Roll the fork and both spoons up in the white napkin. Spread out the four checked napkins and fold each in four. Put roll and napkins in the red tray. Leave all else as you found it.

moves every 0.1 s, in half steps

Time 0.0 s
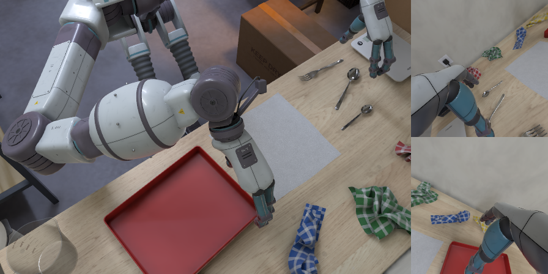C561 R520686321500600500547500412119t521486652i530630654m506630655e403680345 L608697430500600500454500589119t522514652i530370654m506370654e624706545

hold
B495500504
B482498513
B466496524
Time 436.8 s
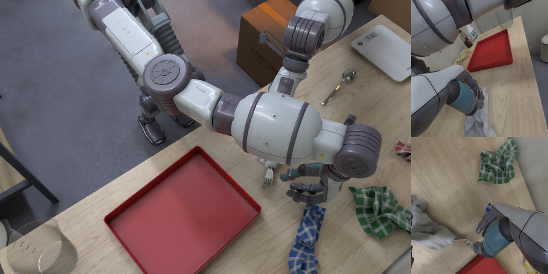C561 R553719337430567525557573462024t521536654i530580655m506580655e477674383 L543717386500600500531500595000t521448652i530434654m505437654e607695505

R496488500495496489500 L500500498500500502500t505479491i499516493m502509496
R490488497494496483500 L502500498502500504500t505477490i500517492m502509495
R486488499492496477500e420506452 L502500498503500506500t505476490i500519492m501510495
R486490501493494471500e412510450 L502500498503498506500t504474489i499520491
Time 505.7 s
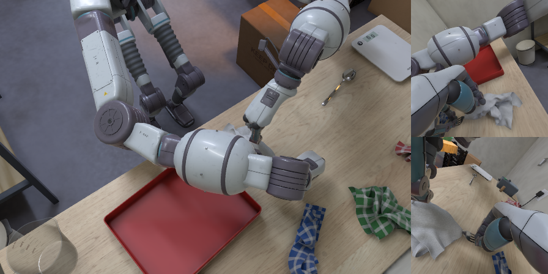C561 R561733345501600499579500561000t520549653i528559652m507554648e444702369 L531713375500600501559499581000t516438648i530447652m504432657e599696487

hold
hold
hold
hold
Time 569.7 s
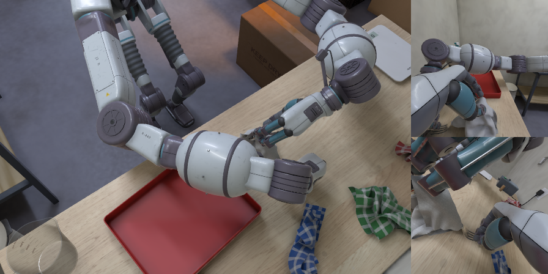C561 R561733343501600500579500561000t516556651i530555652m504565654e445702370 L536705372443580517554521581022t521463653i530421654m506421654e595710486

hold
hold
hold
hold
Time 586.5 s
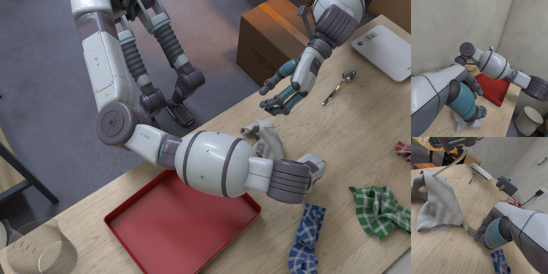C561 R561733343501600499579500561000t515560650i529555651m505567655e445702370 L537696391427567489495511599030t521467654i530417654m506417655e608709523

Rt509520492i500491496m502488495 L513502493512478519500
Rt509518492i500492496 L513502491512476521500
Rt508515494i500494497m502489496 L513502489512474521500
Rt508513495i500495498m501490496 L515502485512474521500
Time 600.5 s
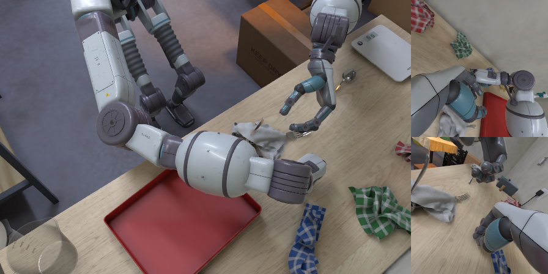C561 R561733343501600499579500561000t518553651i533561654m505564654e445702370 L552695373421527444439450561030t521467654i530417654m506417655e609707524

hold
hold
hold
hold
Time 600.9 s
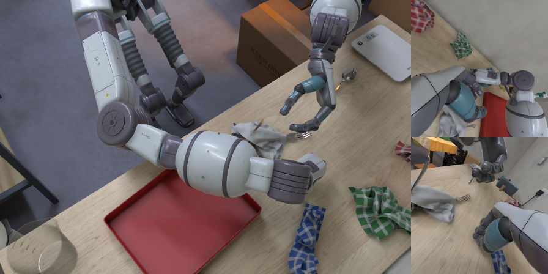C561 R561733343501600499579500561000t518553651i533561654m505564654e445702370 L552695373421527444439450561030t521467654i530417654m506417655e609707524

hold
hold
hold
Le491528491
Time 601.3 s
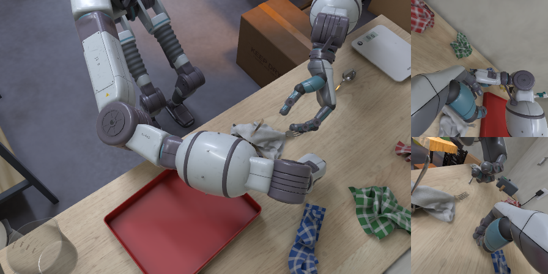C561 R561733343501600499579500561000t518553651i533561654m505564654e445702370 L552695373421527444439450561030t521467654i530417654m506417655e609707524

Le483552484
L500504496500500500500e478562480
Le476562478
Le472562475
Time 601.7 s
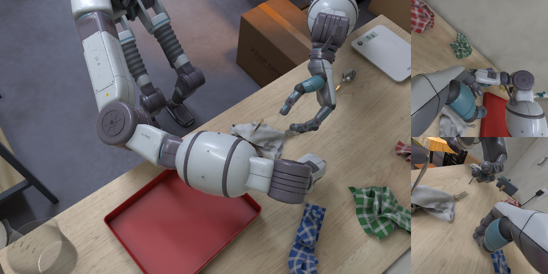C561 R561733343501600499579500561000t518553651i533561654m505564654e445702370 L552695373421527444439450562030t521467654i530417654m506417655e605719521

Le470562475
L500504496e466560473
Le465560471
Le461560468
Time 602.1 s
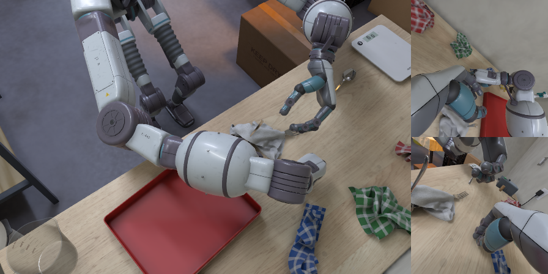C561 R561733343501600499579500561000t518553651i533561654m505564654e445702370 L552695373421527444439450562030t521467654i530417654m506417655e598731515

Le457560466
Le455556464
Le451554461
Le450552459
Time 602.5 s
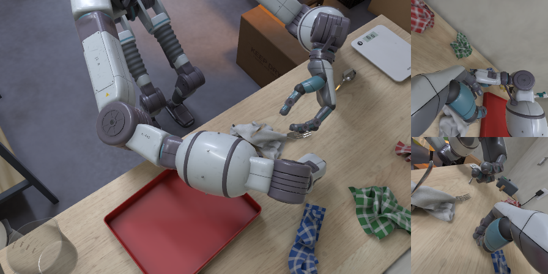C561 R561733343501600499579500561000t518553651i533561654m505564654e445702370 L552695373421527444439450562030t521467654i530417654m506417655e589743508

Le446550457
L500504500500496500500t500502500i500498500m500498500e453542465
L497506506500490498500t500505500i500495500m500495500e473528487
L495504514500484496500
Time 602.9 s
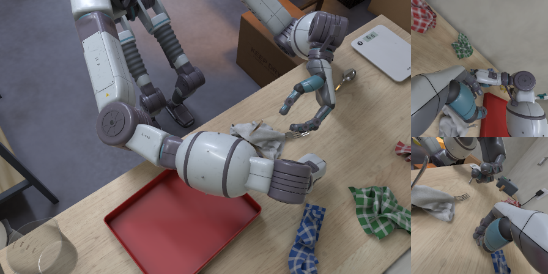C561 R561733343501600499579500561000t518553651i533561654m505564654e445702370 L552695374423527442437450560034t521469653i530415654m505415655e580752502

R500518498 L490504521499478494500
L488506523499474492500
L485508527499470492500
R498518498 L483510527499468492500
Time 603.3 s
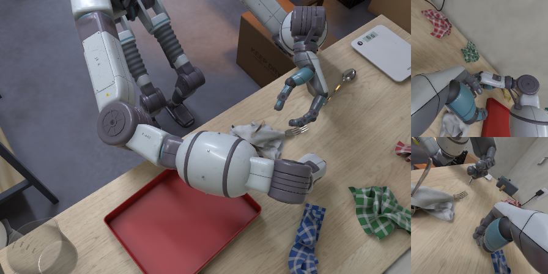C561 R562733343501600499579500561000t518553651i533561654m505564654e445702370 L550696379437530428425455547040t521472653i530412655m505412655e579755505

L481512528499466492500
L481510526499466492500
L480510524499468492500
L478510522499468492500
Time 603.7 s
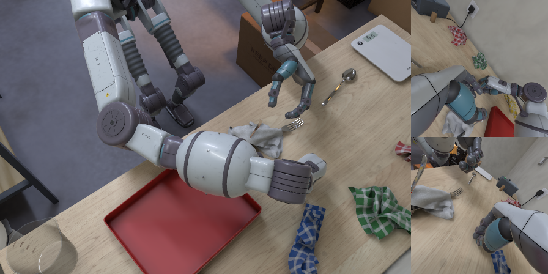C561 R562733343501600499579500561000t518553651i533561654m505564654e445702370 L548697384456531416414459530040t521472653i530412655m505412655e576759506

L472514517499468492500
L467516513499468492500e477506472
L461518510499466492500e474504461
L455520508499464490500e466504451
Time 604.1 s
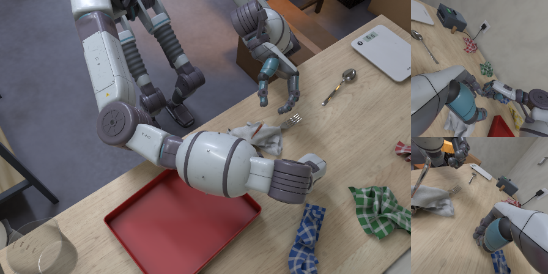C561 R562733343501600499579500561000t518553651i533561654m505564654e445702370 L542700388482531407406466507040t521472653i530412655m505412655e571761500

L451522503499464490500e461504442
R498520498 L452518499499466492500e453504439
L454518498499472494500e425526443
L458518496501476494500e376560452
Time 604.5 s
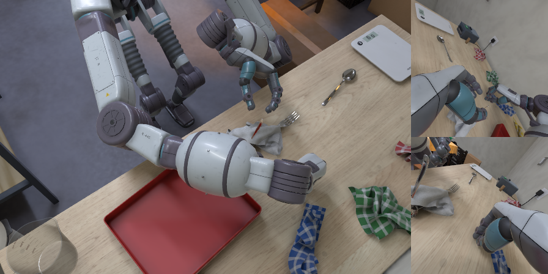C561 R562733343501600499579500561000t518553651i533561654m505564654e445702370 L535703390504530405405471487040t521472653i530412655m505412655e560764489

Rt501500499 L464518497501480494500e362568467
L472514495500482496500e387550479
Le439524490
Rt501501500
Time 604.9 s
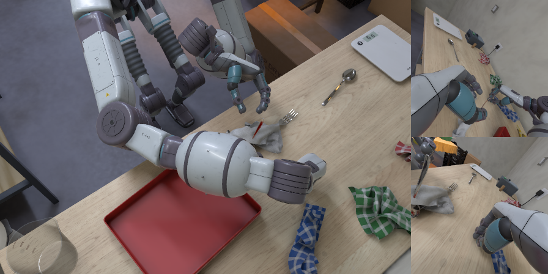C561 R561733343501600499579500561000t518552650i533561654m505564654e445702370 L528706390518530406407474474040t521472653i530412655m505412655e538774485

hold
hold
hold
hold
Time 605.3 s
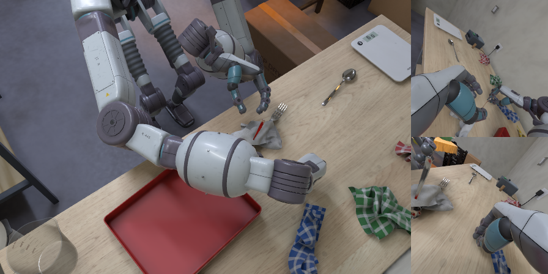C561 R562733343501600499579500561000t518552651i533561654m505564654e445702370 L529706390518530406407474474040t521472653i530412655m505412655e538774485

L503506484
L507510469
L510514455
L513514449e499494490
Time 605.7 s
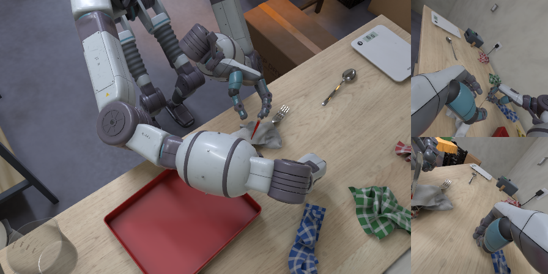C561 R562733343501600499579500561000t518552651i533561654m505564654e445702370 L530707384518530406407474474040t521472653i530412655m505412655e537774484

L512512453e503494490
L511510465
L506506478
hold
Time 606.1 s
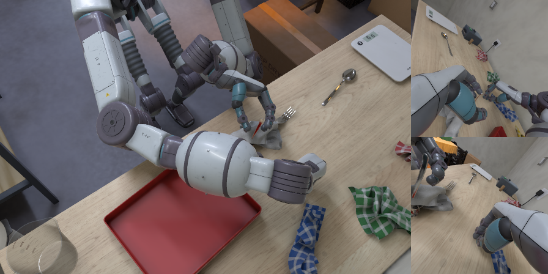C561 R562733343501600499579500561000t518552651i533561654m505564654e445702370 L531709377518530406407474474040t521472653i530412655m505412655e537773482

hold
hold
hold
hold
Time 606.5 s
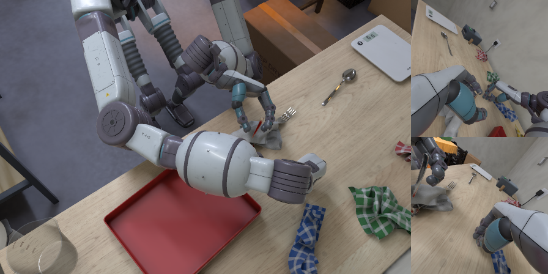C561 R562733343501600499579500561000t518552651i533561654m505564654e445702370 L531709377518530406407474474040t521472653i530412655m505412655e536773482

Lt500496500i500501500m500502500
Rm500500501 Lt500493500i500505500m500505500
Lt500493500m500505500
Lt500494500i500505500m500506500
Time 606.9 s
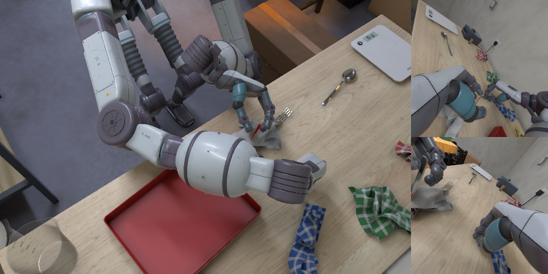C561 R562733343501600499579500561000t518552651i533561654m505564654e445702370 L531709377518530406407474474030t521466654i530416655m506416655e536773482

Lt500495500i500505500m500506500
Lt500495500i500505500m500506500
Lt500495500i500505500m500506500
Lt500495500i501500500m500506500
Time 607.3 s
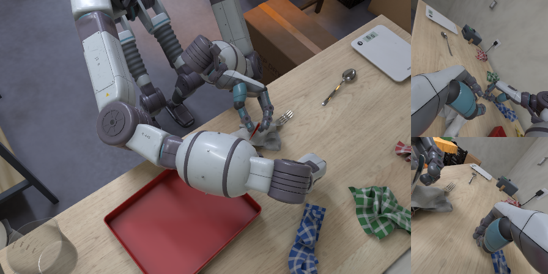C561 R562733343501600499579500561000t518552651i533561654m505564654e445702370 L531709377518530406407474474017t521460654i530422655m506423655e536773482

Rm500499500 Lt500495500i500499500m500506500
Lt500495500i500498500m500506500
Lt500495500m500506500
Lt500495500m500506500
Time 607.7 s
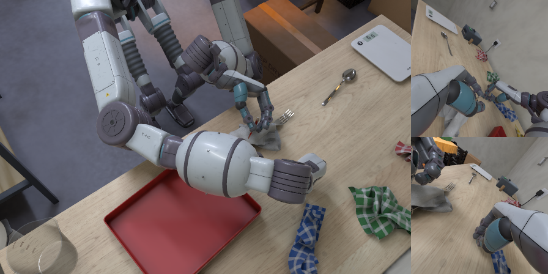C561 R562733343501600499579500561000t518552651i533561654m505564654e445702370 L531709377518530406407474474008t522454654i530420655m506431655e536773482

Lt500495500
Lt500497499i500503500m500502499
Lt501487495i500510497m501505497
Lt502476490i499518495m501509496
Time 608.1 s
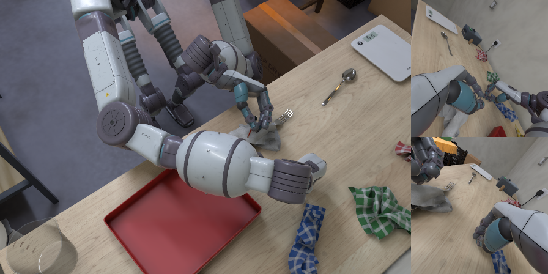C561 R562733343501600499579500561000t518552651i533561654m505564654e445702370 L531709377518530406407474474000t522447652i530424654m506436654e536773482

Lt504471486i499520493m501511495
hold
hold
hold
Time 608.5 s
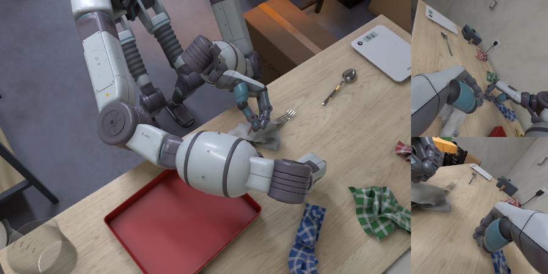C561 R562733343501600499579500561000t518552651i533561654m505564654e445702370 L531709377518530406407474474000t522441650i529429653m506440653e536773482

hold
hold
hold
hold
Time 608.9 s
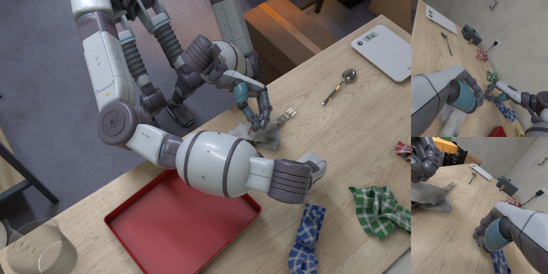C561 R562733343501600499579500561000t518552651i533561654m505564654e445702370 L531709377518530406407474474000t522441650i529428653m506440653e536773482

hold
hold
Rm501499500
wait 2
Rm500499500
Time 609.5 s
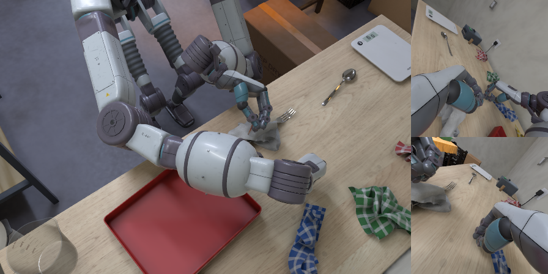C561 R562733343501600500579500561000t518552651i533561654m506564654e445702370 L531709377518530406407474474000t522441650i529428653m506440653e536773482

hold
hold
hold
hold
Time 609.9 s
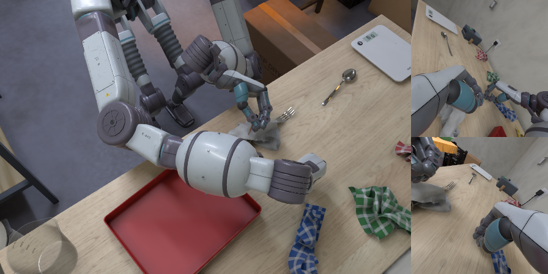C561 R562733343501600500579500561000t518552651i533561654m505564654e445702370 L531709377518530406407474474000t522441650i529428653m506440653e536773482

hold
hold
hold
hold
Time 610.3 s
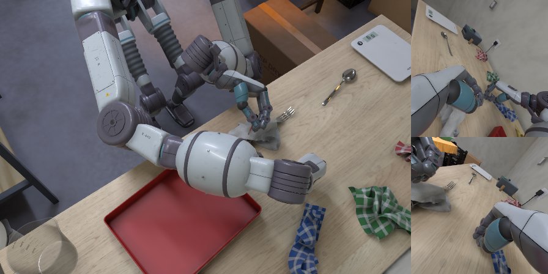C561 R562733343501600500579500561000t518552651i533561654m505564654e445702370 L531709377518530406407474474000t522441650i529428653m506440653e536773482

hold
hold
hold
hold
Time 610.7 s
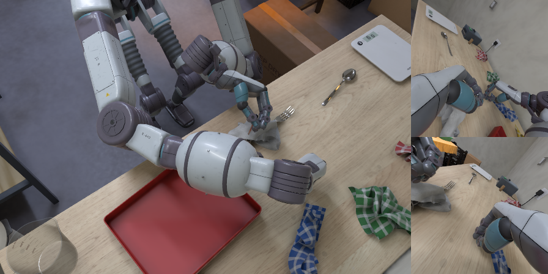C561 R562733343501600500579500561000t518552651i533561654m505564654e445702370 L531709377518530406407474474000t522441650i529428653m506440653e536773482

hold
hold
Rt502501499 Lt502483492i500512495m500504497
Lt502482492i500513495m500505497
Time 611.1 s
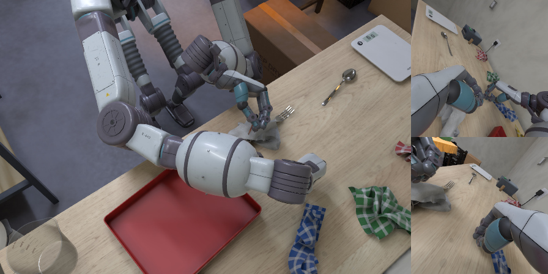C561 R562733343501600500579500561000t518552650i533561654m505564654e445702370 L531709377518530406407474474000t522441650i529428653m506440652e536773482

Lt503477488i500516493m501506496
Rt501501500 Lt503477489
hold
hold
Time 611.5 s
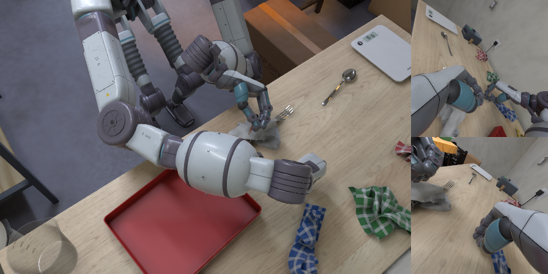C561 R562733343501600500579500561000t518552651i533561654m505563654e445702370 L531709377518530406407474474000t523440650i530428653m507440652e536773482

hold
Ri501503501
hold
hold
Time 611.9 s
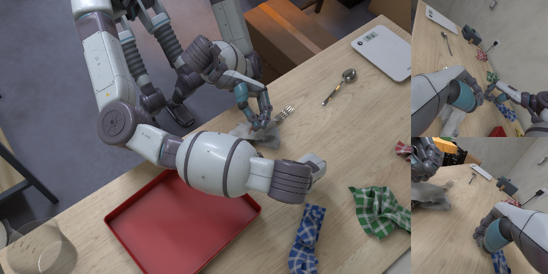C561 R562733343501600500579500561000t518552651i533561654m505563654e445702370 L531709377518530406407474474000t523440650i530428653m507440652e536773482

hold
hold
hold
hold
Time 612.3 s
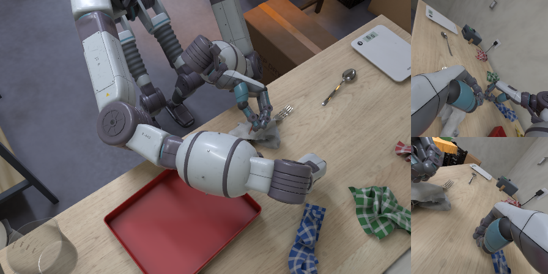C561 R562733343501600500579500561000t518552651i533561654m505563654e445702370 L531709377518530406407474474000t523440650i530428653m507440652e536773482

hold
hold
hold
hold
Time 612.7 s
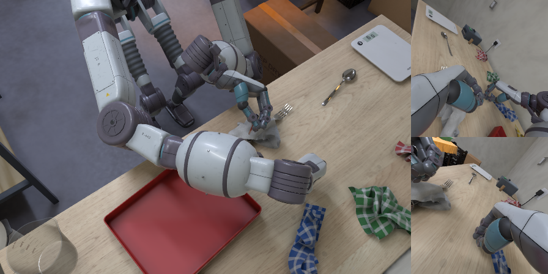C561 R562733343501600500579500561000t518552651i533561654m505563654e445702370 L531709377518530406407474474000t523440650i530428653m507440652e536773482

hold
hold
hold
Lt502484492i499512496m499505498
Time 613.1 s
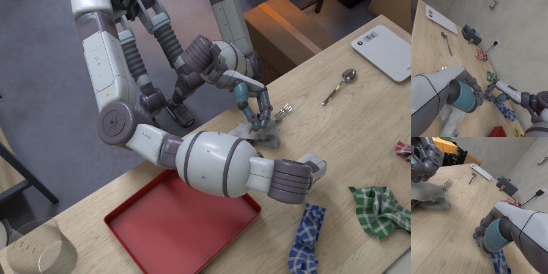C561 R562733343501600500579500561000t518552651i533561654m505563654e445702370 L531709377518530406407474474000t523440650i530428653m507440652e536773482

Lt500491495i500507498m499502499
Lt499498498i500502499m499500500
Lt499505501i500498501m500497502
Lt498508502i500496501m499496502
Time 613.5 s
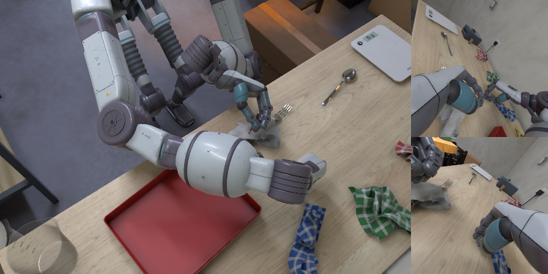C561 R562733343501600500579500561000t518552651i533561654m505563654e445702370 L531709377518530406407474474000t523443650i530426654m506439653e536773482

hold
Lt498510502i500497501m499493501
Lt499513502i500496501m500488501
Lt500515501m501486500
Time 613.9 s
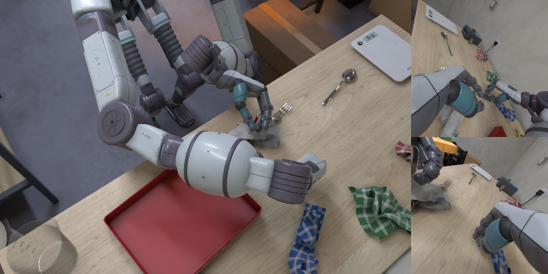C561 R562733343501600500579500561000t518552651i533561654m505563654e445702370 L531709377518530406407474474011t521456653i530422655m505428655e536773482

Lm501489500
hold
Lm500498500
hold
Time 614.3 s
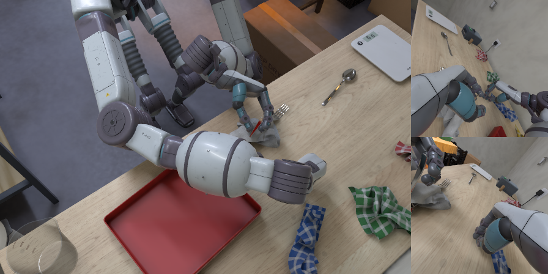C561 R562733343501600500579500561000t518552651i533561654m505563654e445702370 L531709377518530406407474474023t521464653i530420655m506420655e536773482

Lt500499501
Li499500499
hold
hold
